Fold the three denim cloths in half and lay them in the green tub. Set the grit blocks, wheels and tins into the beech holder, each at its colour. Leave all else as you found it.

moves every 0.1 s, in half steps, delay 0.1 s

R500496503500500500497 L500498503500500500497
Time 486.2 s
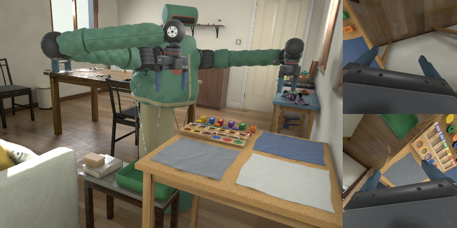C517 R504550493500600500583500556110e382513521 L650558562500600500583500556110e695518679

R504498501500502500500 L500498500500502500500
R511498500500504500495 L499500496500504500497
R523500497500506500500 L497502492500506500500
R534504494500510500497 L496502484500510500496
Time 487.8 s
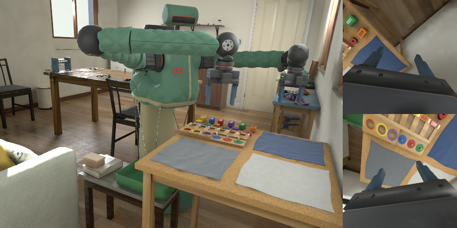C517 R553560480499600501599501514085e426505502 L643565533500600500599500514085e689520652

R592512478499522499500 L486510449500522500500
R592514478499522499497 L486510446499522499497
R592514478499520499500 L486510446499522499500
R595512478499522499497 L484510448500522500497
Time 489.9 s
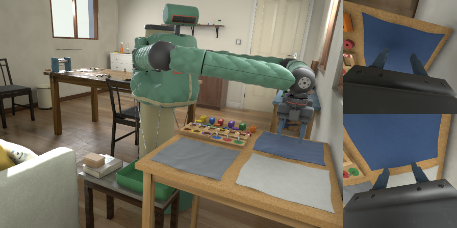C517 R615586464500600500588500453060e493516499 L634586499500600500588500452060e673530620

hold
R499496501
R497494503 L500494503
L499492504
hold
L499496501
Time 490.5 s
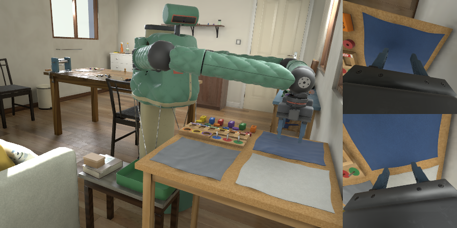C517 R615586464500600500588500453060e492515499 L634586500500600500588500452060e673530620

hold
L499500501
R500502503 L499504501
R500510503 L499510501
R499520501 L501518501
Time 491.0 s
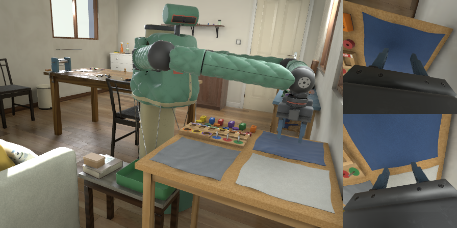C517 R615586464500600500588500453060e493516499 L634586500500600500588500452060e673530620

R499524501 L501524501e491520489
R500526500499502501500 L501526501e491518489
R501526501 L500526500e491518489
R501526501e525526506 L501528501
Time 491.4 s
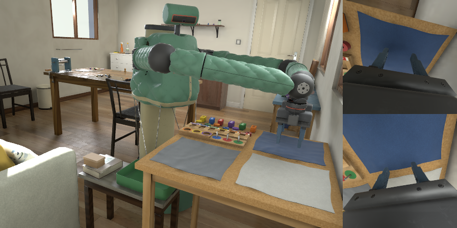C517 R615591464500600500588500452060e493518499 L634591499500600500588500452060e673532620

R500526500e520522506 L500526500
R500514500 L500516500
R499514504 L499516504
R500506503
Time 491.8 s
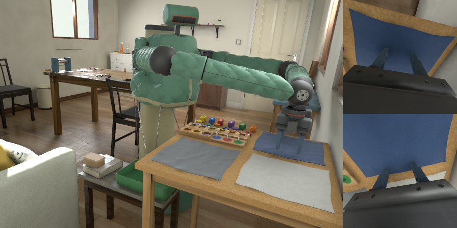C517 R615597464499600500588501452060e494520499 L635597499500600500588500452060e673534620

hold
L499496501
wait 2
R499500501 L499500501
R499502501 L499504501
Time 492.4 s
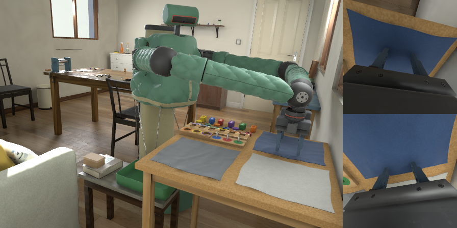C517 R615598464499600500588501452060e494521499 L635598499500600500588500452060e673535620

R499504501 L499506501
R499506501 L499506501
R499506501 L499504501
R499504501 L499504501
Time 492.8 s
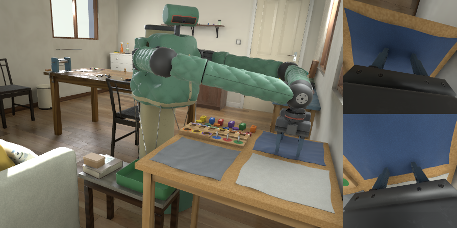C517 R615599464499600500588501452060e495521499 L634600499500600500588500452060e673536620

hold
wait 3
R500498503
L500500503
R499500501
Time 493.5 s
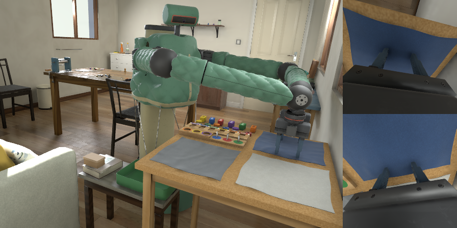C517 R615601464499600500588501452060e495522499 L634600499500600500588500452060e673536620

L499502501
hold
R499500501
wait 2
R499500501500500500492 L500502503500500500492
hold
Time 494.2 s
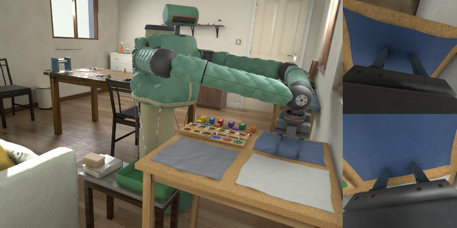C517 R615601464499600500588500452060e495522499 L634601499500600500588500452060e673536620

hold
hold
R499500501500500500494 L499502501500500500493
hold
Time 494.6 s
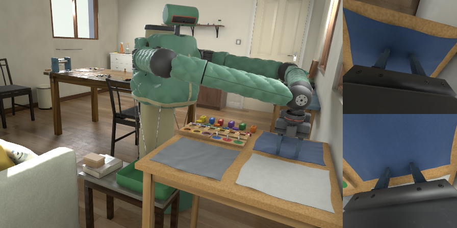C517 R615601464500600500588500452047e495522499 L635601499500600500588500452047e673536620

hold
hold
R499500501500500500493 L499502501500500500493
hold
hold
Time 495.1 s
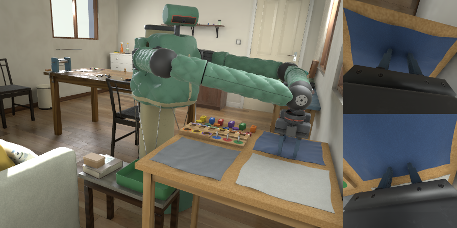C517 R615601464500600500588500452041e495522499 L635601499500600500588500452041e673536620

hold
R499500501500500500494 L499502501500500500493
hold
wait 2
R499500501500500500493 L499502501500500500493
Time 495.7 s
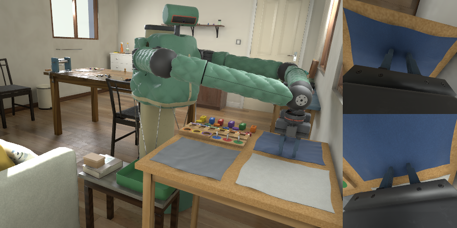C517 R615601464500600500588500452035e495522499 L635601499500600500588500452035e673536620

hold
hold
hold
R499500501500500500493 L499502501500500500494
hold
